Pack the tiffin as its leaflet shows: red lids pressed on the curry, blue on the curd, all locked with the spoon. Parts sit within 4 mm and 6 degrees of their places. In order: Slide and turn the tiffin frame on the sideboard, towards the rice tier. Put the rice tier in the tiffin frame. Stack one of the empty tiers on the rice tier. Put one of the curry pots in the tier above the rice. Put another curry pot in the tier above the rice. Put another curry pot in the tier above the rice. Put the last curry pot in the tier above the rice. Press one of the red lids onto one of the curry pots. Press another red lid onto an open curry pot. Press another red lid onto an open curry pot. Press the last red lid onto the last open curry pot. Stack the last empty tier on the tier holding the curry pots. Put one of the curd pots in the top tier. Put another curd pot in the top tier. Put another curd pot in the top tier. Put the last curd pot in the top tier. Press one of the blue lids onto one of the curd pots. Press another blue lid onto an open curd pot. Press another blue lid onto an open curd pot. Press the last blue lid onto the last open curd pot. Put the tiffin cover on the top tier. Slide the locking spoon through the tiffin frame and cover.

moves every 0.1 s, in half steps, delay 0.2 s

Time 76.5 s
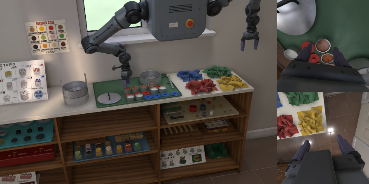C528 R695682751500600500597500523094e684551709 L469737729500600500526500597070e420639680

L500534500
L501528502
L500520500500500500475
L500512500
hold
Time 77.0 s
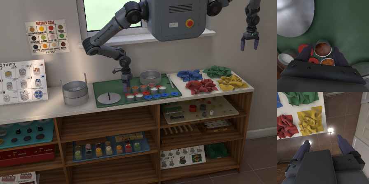C528 R695682751500600500597500523094e684551709 L469744729500600500526500597070e422641680

L500502500
hold
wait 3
L499490498
L497474497
L488456495
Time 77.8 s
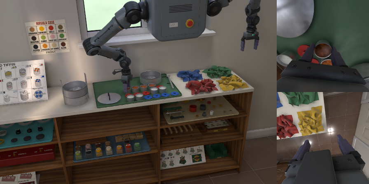C528 R695682751500600500597500523094e684551709 L469745729500600500526500597055e423642679

L473444486
L449444469
L430452456
L421458448
L418460448
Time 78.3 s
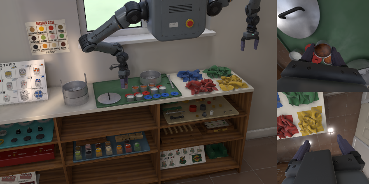C528 R695682752500600500597500523094e684550709 L463733725500600500526500597055e416633675

L418460448
L418460448
L418460448
L417460449
L416464448
